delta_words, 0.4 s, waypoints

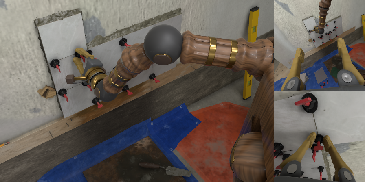R -211 645 807, -54 1 84, 36 -90 24, 22. L -24 579 255, -20 7 98, 98 7 19, 100. Camera 1373, 0 72 70, 100 0 0

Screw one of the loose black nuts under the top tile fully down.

R right 3 up 5 tipnear 14 tipleft 22 close 12 L right 0 tipaway 0
